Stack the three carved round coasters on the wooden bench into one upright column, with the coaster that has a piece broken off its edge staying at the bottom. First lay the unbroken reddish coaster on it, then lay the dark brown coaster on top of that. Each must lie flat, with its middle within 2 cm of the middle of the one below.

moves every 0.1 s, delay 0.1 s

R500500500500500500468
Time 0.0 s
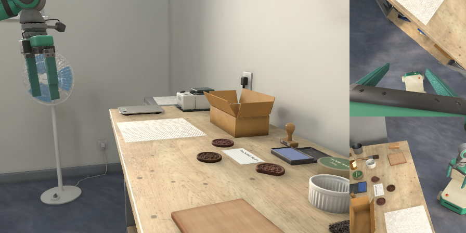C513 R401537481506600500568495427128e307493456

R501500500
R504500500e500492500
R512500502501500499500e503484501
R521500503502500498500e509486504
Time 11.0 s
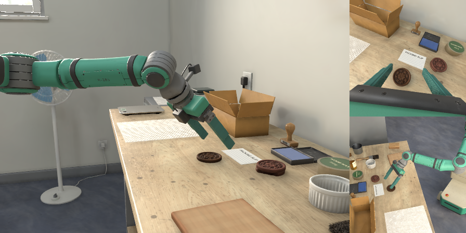C513 R529566463557574535553500415104e394517458

hold
R498502501
R496506502
R493513505
R491519506
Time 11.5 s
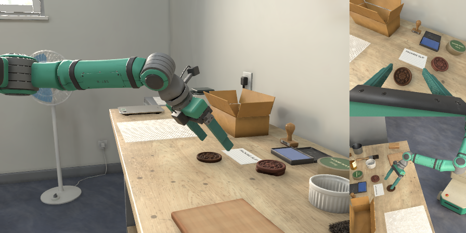C513 R528568463557575535553500415104e393518458

R493521505
R496519502
R498512501
R499506501
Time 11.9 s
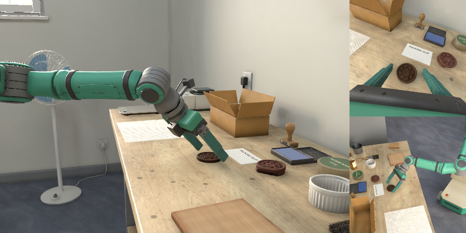C513 R525577465557575535553500415104e389523458

R500502501
hold
hold
R500499500500500501461
hold
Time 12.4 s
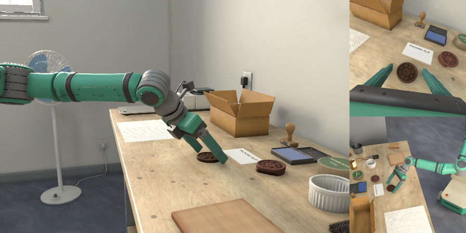C513 R525578465557575535553500415104e389524458

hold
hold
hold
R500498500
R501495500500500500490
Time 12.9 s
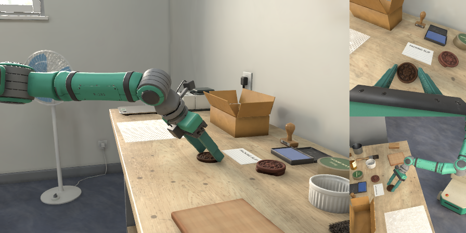C513 R525578465556575535553500415073e390523458

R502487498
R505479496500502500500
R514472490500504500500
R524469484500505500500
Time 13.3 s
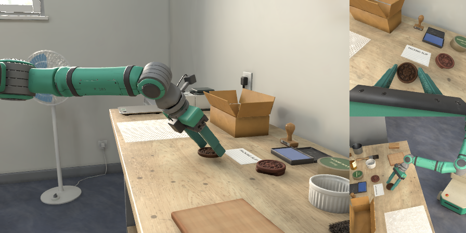C513 R526572464556575535552500415073e391520458

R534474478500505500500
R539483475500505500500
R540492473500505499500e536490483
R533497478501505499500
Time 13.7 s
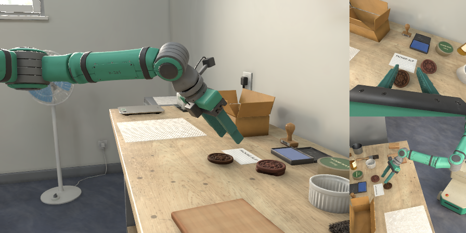C513 R540561456559575530546500411063e403513454

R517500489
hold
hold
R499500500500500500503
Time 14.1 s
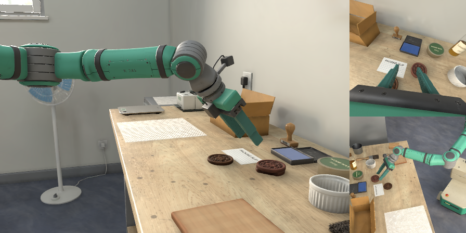C513 R549561450560575528542501409063e411511450

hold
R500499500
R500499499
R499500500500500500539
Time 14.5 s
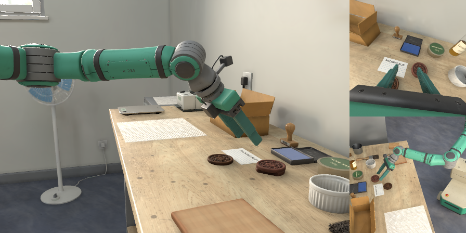C513 R548561450560575528542501409066e411511450

R498501502
R494501505
R485502509500498500500
R476504516500497500500
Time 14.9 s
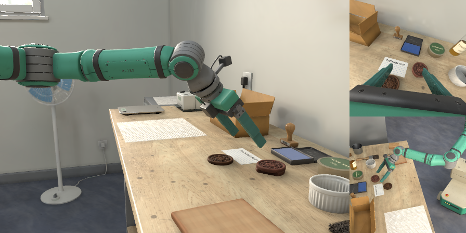C513 R547561451560575528542501409105e409512451

R471511519500496500500
R472519519500496500500
R480526512500496500500
R488529505500497500500
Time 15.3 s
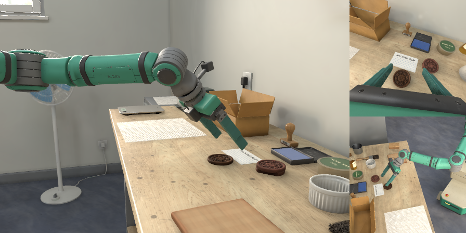C513 R535567459559575532547501412105e398518456

R495525504500498500500
R498517504
R499510503500499500500
R499505501
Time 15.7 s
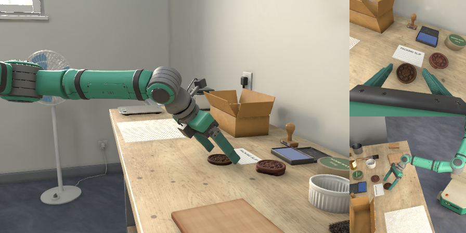C513 R533576460558574533549500413105e396522455

hold
hold
hold
R501500499
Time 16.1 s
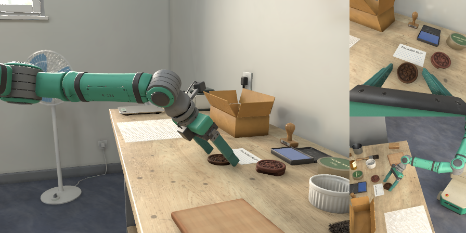C513 R532578461558574534550500413105e396523455

R501500498
hold
R500499499
hold
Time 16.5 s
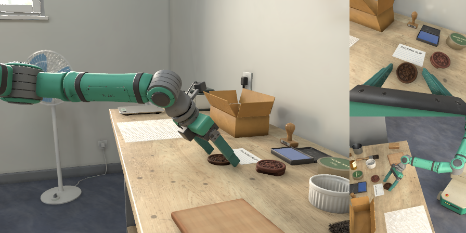C513 R533578460558575533550500413105e396523455

hold
R500500500500500500461
R501500500
R501500499
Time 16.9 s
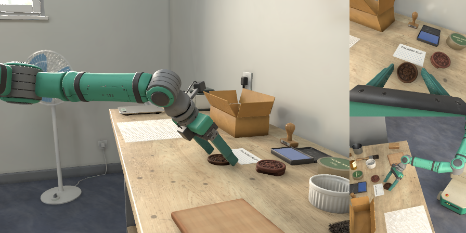C513 R532577460558575534550500413081e396523455

hold
hold
R500499500
R500496500500500500490
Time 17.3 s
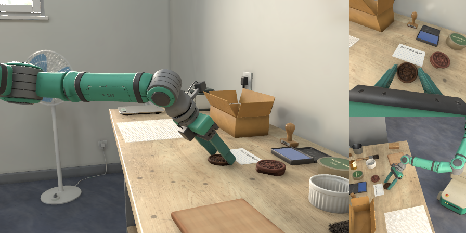C513 R533577460558575533550500413072e396523455

R501489500500501500500
R503480498500502500500
R511472491500503500500
R521468486500504500500
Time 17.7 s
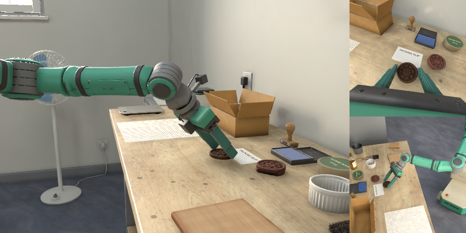C513 R534571459559574532548500412072e397520456

R529473481500505500500e527479491
R534482479500505500500
R534492479500504500500
R531500481500504499500
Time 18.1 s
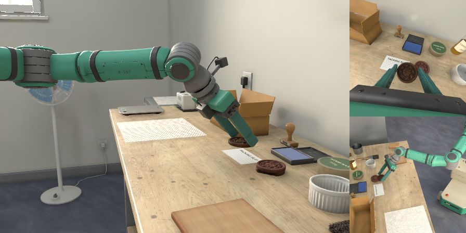C513 R547561450560575528542500409072e408512452

R524504484500504499500
R516506488500503499500
R509505492
R504503496
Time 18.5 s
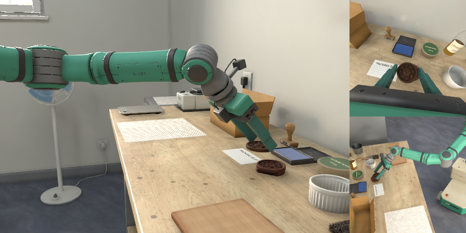C513 R557563444562575525537500407072e417512446

R502500499
hold
R500500500
hold
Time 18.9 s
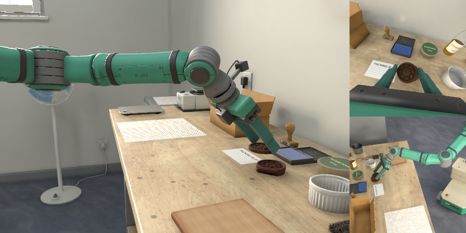C513 R558564444562574525537500407072e418513445

hold
hold
hold
R502500498
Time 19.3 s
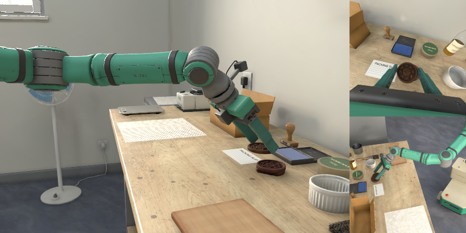C513 R557564444562574525537500407072e418513445

R503500498
hold
hold
hold
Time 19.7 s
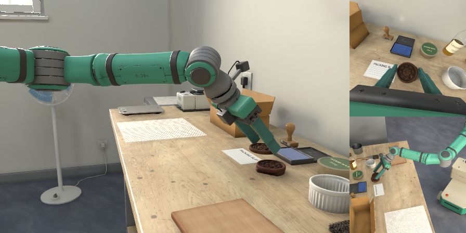C513 R558564443562574525537500407072e419513445

R501501499
R503503496
R507509496
R510514495500500500500
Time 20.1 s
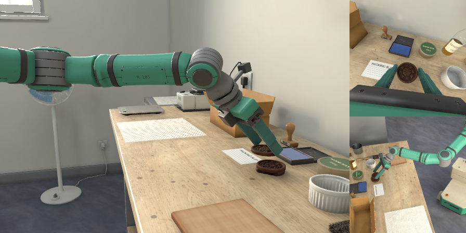C513 R559565442562574525537500407072e420513444

R509516496
R506515498
R502510499500500500500
R501505499
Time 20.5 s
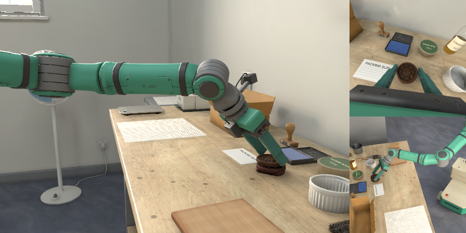C513 R562572441562574525537500407072e423517441

R501501498
hold
hold
R500500500
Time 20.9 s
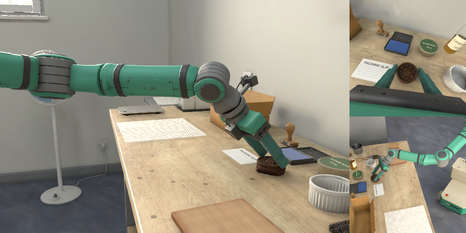C513 R563572440562574525537500407072e423517440

hold
hold
R499500501
R498500502
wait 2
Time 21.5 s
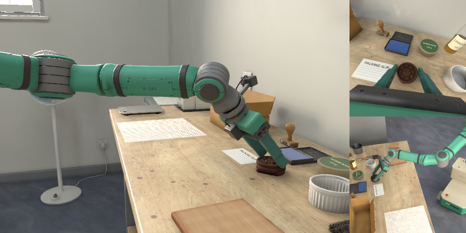C513 R562572441562574525537500407072e423517441

hold
R500500499
R500500499500500500532
hold
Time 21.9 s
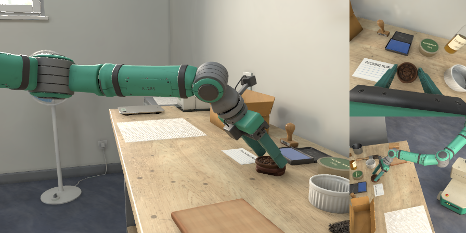C513 R562572441562574525537500407072e422517441

hold
R500499500
hold
R499497500
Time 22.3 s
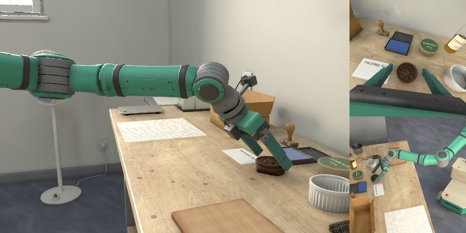C513 R562572440562574525537500407104e423517441

R497494501
R494484500
R490475498e493484509
R484467495
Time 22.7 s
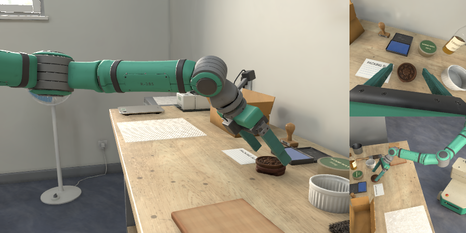C513 R560567440562574525537500407104e422516442

R479464492
R477465490
R477470489
R481477492
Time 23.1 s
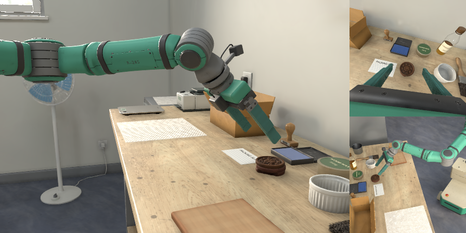C513 R551552437562574525537500407104e416508448

R486484495
R492491497
R496496498
hold
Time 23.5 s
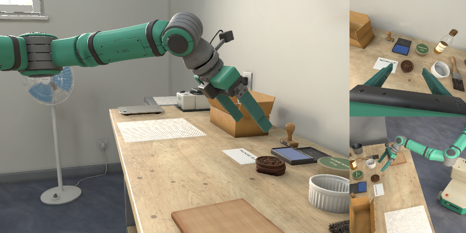C513 R546546435562574525537500407104e412505451

hold
hold
hold
hold
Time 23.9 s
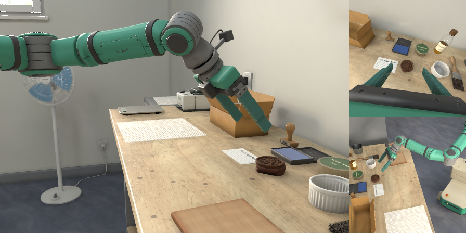C513 R546546434562574525537500407104e412504451

hold
hold
hold
hold
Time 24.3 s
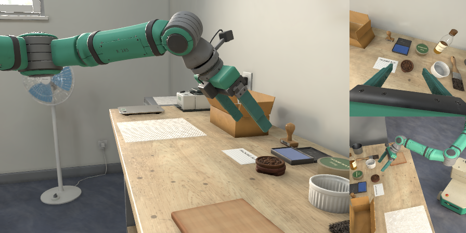C513 R546546434562574525537500407104e412504451

done
